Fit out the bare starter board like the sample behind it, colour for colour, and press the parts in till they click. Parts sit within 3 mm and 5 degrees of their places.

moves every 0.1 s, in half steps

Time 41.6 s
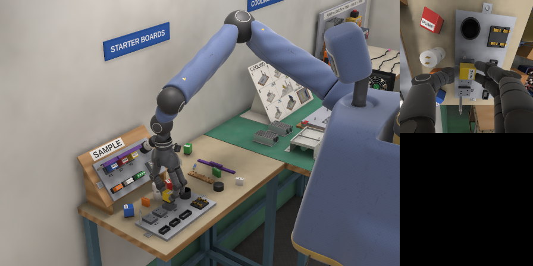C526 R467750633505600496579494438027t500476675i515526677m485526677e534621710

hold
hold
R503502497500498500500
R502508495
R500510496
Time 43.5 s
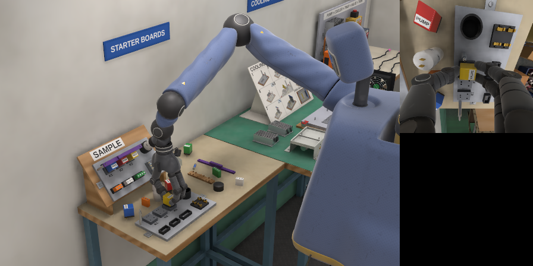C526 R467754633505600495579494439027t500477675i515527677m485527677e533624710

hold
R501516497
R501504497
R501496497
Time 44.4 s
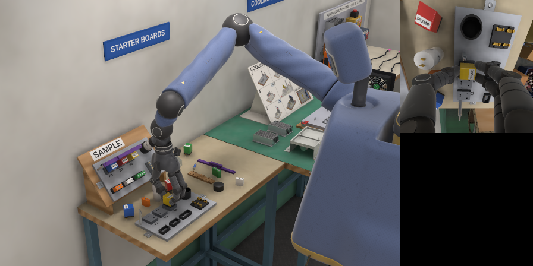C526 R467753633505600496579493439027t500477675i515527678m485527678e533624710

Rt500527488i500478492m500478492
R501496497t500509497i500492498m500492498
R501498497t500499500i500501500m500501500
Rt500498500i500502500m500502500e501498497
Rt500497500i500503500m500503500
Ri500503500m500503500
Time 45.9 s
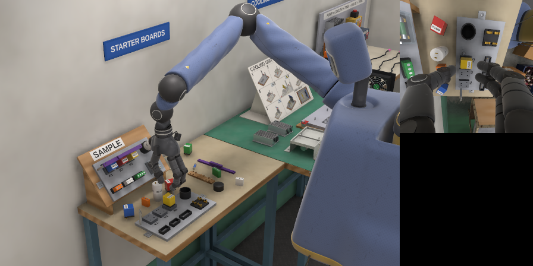C526 R467735633504600495578494438048t500464677i515535678m485534678e539614710

R501382528502522499500t500488500
R502392551504538498500m500507500
R500410578504554498500
R501430600504570498500e560460533
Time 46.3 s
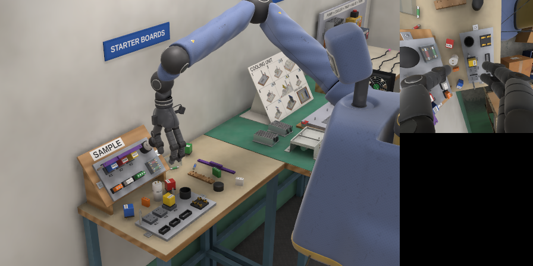C526 R467714646503600496555495417066t500455677i515544678m485544678e549604714

R502450612504580498500e560464535
R503462616504586498500e557474537
R501478621504588500500e551486539
R500486624504590500500e545500544
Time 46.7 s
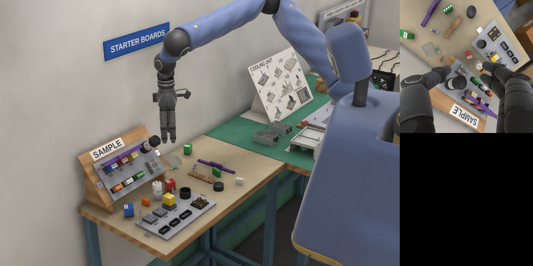C526 R467708672501600497496497400066t500455677i515544678m485544678e562598723

R501496626504590500500e537512547
R503508625504590498500e535510542
R500522619503586501500e529518542
R501540610503580501500e520540552
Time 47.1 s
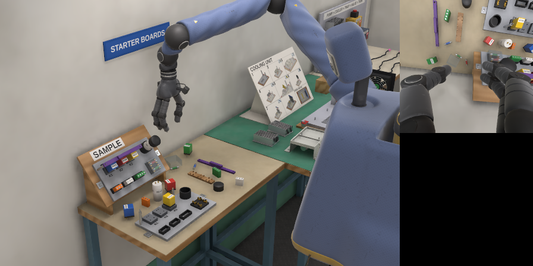C526 R467711698500600498438498422066t500455677i515544678m485544678e571600732

R501566595503568501500e506560556
R500590572503554501500e496570552
R499608544503536501500e486574545
R500618522503520501500e479574537
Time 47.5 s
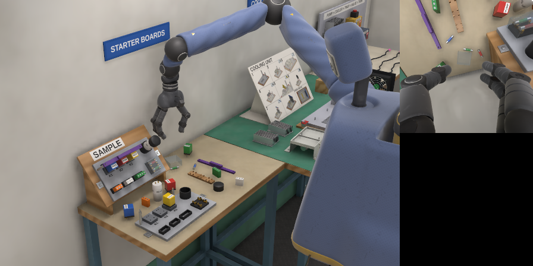C526 R467731712499600498414498448066t500455677i515544678m485544678e571613743

R501614508e476580536
R501600502501502502500e478578531
R502578499
R501552497
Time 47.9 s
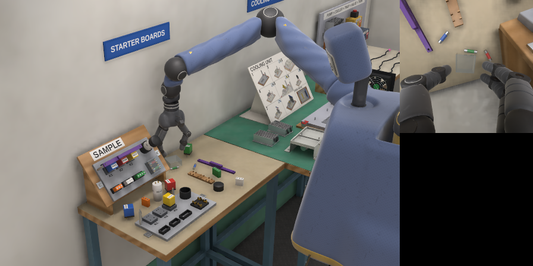C526 R467750713499600499413498450066t500455677i515544678m485544678e567627749

R500528496
R500510496
hold
hold
hold
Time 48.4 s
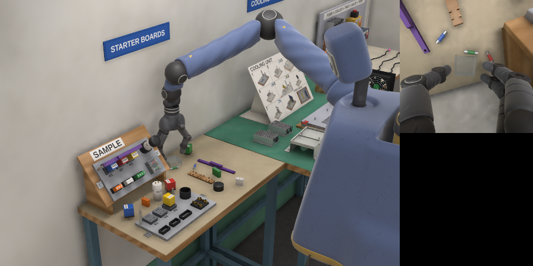C526 R467753713498600499413498450066t500455677i515544678m485544678e566629750

R501516497
R501534497502500499500
R502540499
R501530497
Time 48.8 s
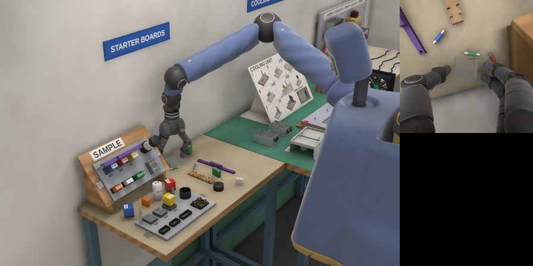C526 R467759713499600500413499450066t500455677i515544678m485544678e565633750

R501516497
hold
R501496497
Rt500504500i500496500m500496500
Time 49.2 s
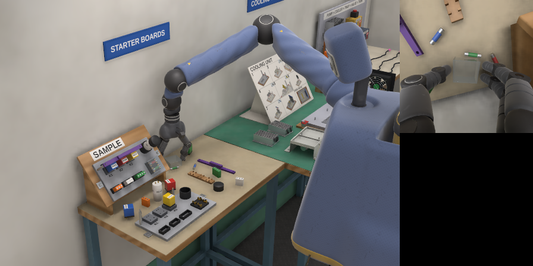C526 R467761713499600500413499450066t500455677i515544678m485544678e564635751

Rt500505500i500495500m500495500
Rt500505500i500495500m500495500
Rt500505500i500495500m500495500
Rt500505500i500495500m500495500
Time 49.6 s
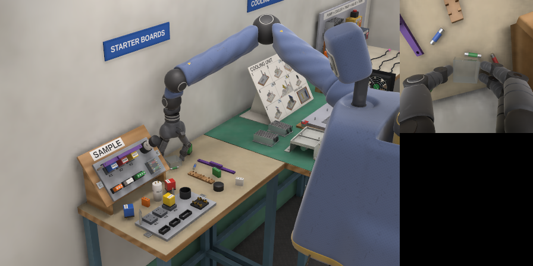C526 R467761713499600500413499450056t500460677i515539678m485539678e564634751

Rt500506500i500495500m500495500
Rt500501500i500499500m500499500
Rt500508498i500494499m500494499
Rt500517495i500488497m500488497
Rt500523493i500483496m500483496
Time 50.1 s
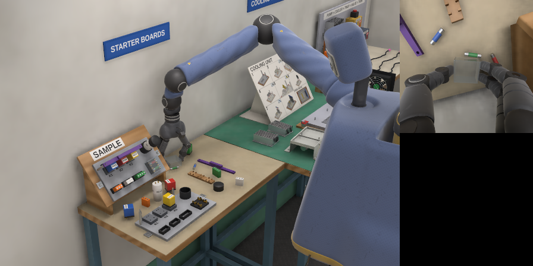C526 R467761713499600500413499450050t500463677i515537678m485536678e564634751

Ri500483496m500483496
Rt500522494i500482496m500482496
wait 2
R501480497e503488497
R501458497500498500500
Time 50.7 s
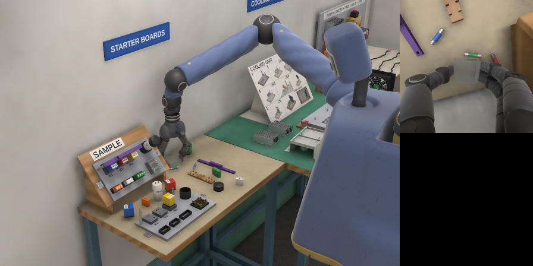C526 R467760713499600499413499450049t500464676i515536678m485536678e565633750

R501438493500484500500
R503430488500468500500
R509432479502444499500e509448479
R515442468502426499500e505442472
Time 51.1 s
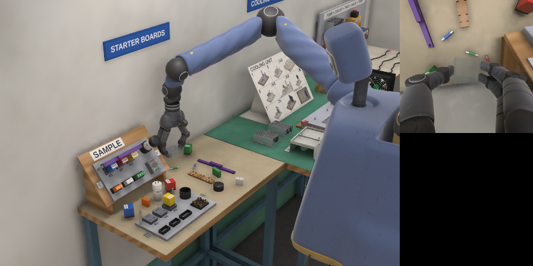C526 R468747711499600499427499432049t500464676i515536678m485536678e567624748

R522456454501412497500e505446470
R526468443501406497500e503454471
R531478435499404498500e501458471
R534484427499402498500e499460472
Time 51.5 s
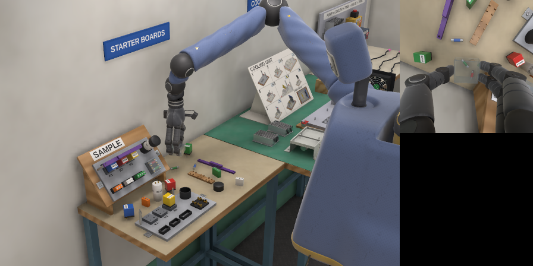C526 R473740701500600499483499401049t500464676i515536678m485536678e569613741

R539492418499402498500e496466471
R543498412499404498500e491470469
R542506410499412498500e488476471
R540516416497420499500e482484473
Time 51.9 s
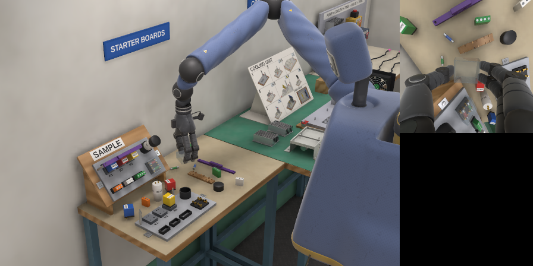C526 R482740684501600500550499413049t500464676i515536678m485536678e567605734

R533532430497436499500
R527546445497454499500
R518562464499472498500
R507570482500486500500e466540501
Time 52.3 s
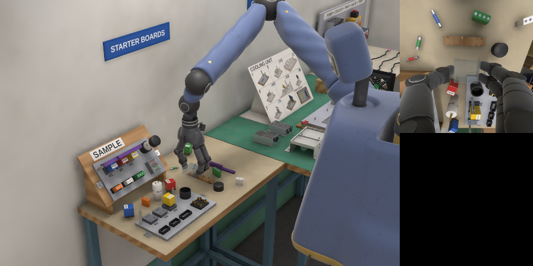C526 R487750672502600500577498436049t500464676i515536678m485536678e562607731

R503558492e474536506
R503536497e484528509
R501516497e492516508
Re497508503
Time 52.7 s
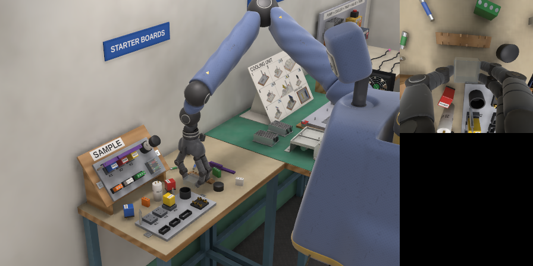C526 R488759672502600499578498438049t500464676i515536678m485536678e558612731

hold
hold
R501498497
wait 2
R501506497498500501500
R501514497
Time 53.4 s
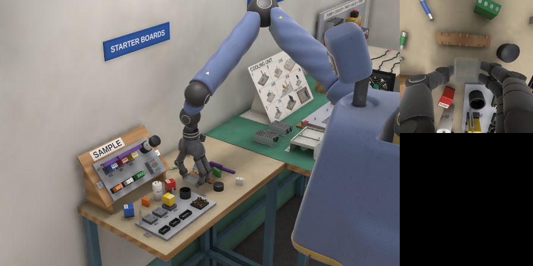C526 R488760671502600499578498438049t500464676i515536678m485536678e558612732

hold
R499502498
hold
hold
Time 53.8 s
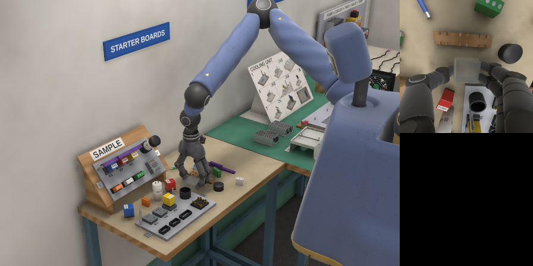C526 R488761671502600498578498438049t500464676i515536678m485536678e557614732

Rt500516496i500486497m500486497
Rt500506499i500495499m500495499
Rt500499500i500501500m500501500
Rt500498500i500502500m500502500
Rt500497500i500503500m500503500
Rt500496500i500504500m500504500
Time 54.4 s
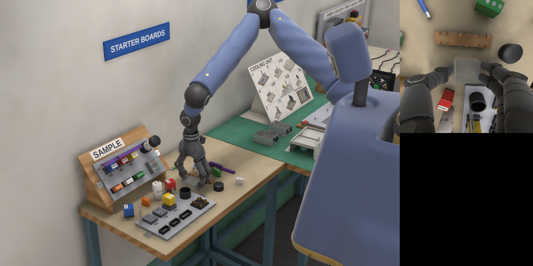C526 R488761671502600498578498438055t500461676i515539678m485538678e557614732

Rt500492500i500507500m500507500
Rt500494500i500505500m500505500
hold
hold
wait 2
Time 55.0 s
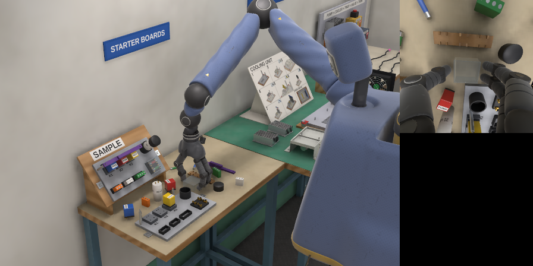C526 R488761671502600498578498438067t500455676i515544678m485544678e557614732

R501480497
R501458497
R498432501500498500500e526462494
R495414509502492499500t500496500i500504500m500504500e533448486
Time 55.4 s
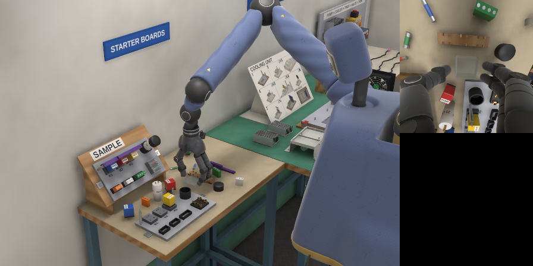C526 R488754672502600498579498438067t500455676i515544678m485544678e561609732

R486398523504478498500t500487500i500513500m500513500e538438477
R478394540506464498500t500480500i500520500m500521500e537434469
R468394557507452497500t500475500i500525500m500526500e533430460
R461398567509444496500t500475500i500526500m500526500e525434450
